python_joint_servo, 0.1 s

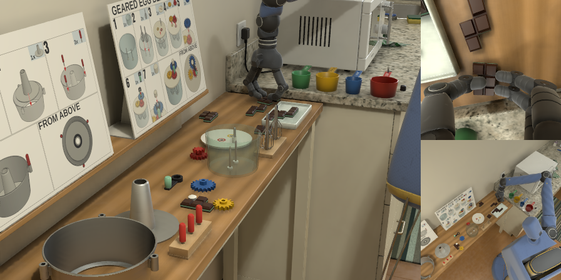R joints 116 26 -116 103 -71 18 159, 764 -92 12, 0 -1 -100, 99 12 0, 15, tips 0 -20 159, 15 18 160, -15 18 160. Torso joints 556. Base. Camera -508 1444 638, 66 -66 -36, -71 -71 0
arm.servo_j([2.017, 0.446, -2.030, 1.798, -1.237, 0.322, 2.768])
arm.gripper.move(0.015)
arm.move_thumb(0.000, -0.020, 0.159)
arm.move_index(0.015, 0.018, 0.160)
arm.move_middle(-0.015, 0.018, 0.160)
torso.move(0.556)
base.move(0.000, 0.000, 0.000)

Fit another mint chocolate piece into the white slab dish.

arm.servo_j([2.039, 0.445, -2.024, 1.808, -1.244, 0.342, 2.721])
arm.gripper.move(0.001)
arm.move_thumb(0.000, -0.015, 0.156)
arm.move_index(0.015, 0.014, 0.158)
arm.move_middle(-0.015, 0.014, 0.159)
